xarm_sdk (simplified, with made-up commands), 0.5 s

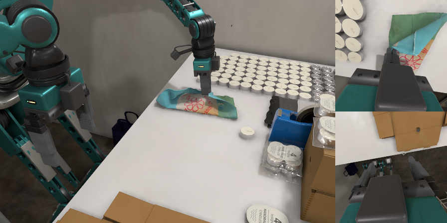R 433 -265 176, 9 0 -100, 0 -100 0, 94. L 551 247 22, 14 1 -99, 10 -100 0, 3. Camera 747 -584 527, -30 76 -57, 93 37 1
right.set_servo_cartesian([433.3, -265.1, 176.0, 179.7, -5.0, 0.0])
right.set_gripper_position(850)
left.set_servo_cartesian([550.5, 247.0, 22.1, 179.8, -8.0, 5.6])
left.set_gripper_position(26)

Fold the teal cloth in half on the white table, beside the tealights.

right.set_servo_cartesian([433.2, -265.1, 176.3, 179.7, -5.1, 0.0])
left.set_servo_cartesian([549.8, 248.8, 19.1, 179.9, -8.1, 5.7])
left.set_gripper_position(38)
